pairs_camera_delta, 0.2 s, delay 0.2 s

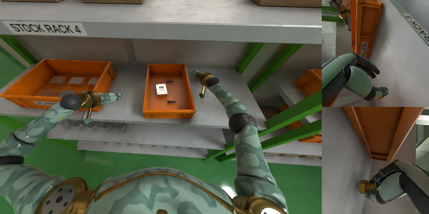R 232 -189 664, 43 -16 89, -72 -66 23, 10, tips 12 26 104, 17 50 106, 4 48 105. L -240 -39 544, -24 -4 97, -93 31 -21, 32, tips 13 -17 104, 18 -61 105, 3 -61 105. Camera 872, 0 -57 -82

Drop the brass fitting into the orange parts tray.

R: position x=-11 y=-5 z=-40 rotation rx=+0.1 ry=+0.0 rz=+0.1 grip=-10 thumb thumb_x=+2 thumb_y=+12 thumb_z=-3 index index_x=+0 index_y=-10 index_z=-3 middle middle_x=+0 middle_y=-3 middle_z=-1 | L: position x=+0 y=+0 z=-1 grip=+1 thumb thumb_x=+0 thumb_y=+0 thumb_z=+0 index index_x=+0 index_y=+0 index_z=+0 middle middle_x=+0 middle_y=+0 middle_z=+0
